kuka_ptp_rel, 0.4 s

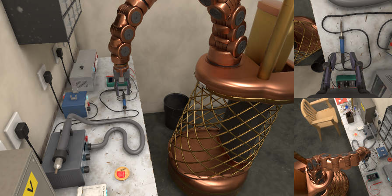R joints -29 13 29 23 -58 17 -59, 562 54 70, 1 1 -100, 100 0 1, 40. Torso joints 589. Camera 555 885 645, -11 -80 -60, -99 14 -1

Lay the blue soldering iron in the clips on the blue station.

PTP_REL {A1 0.03, A2 0.33, A3 0.14, A4 -0.16, A5 0.23, A6 -0.04, A7 -0.82}
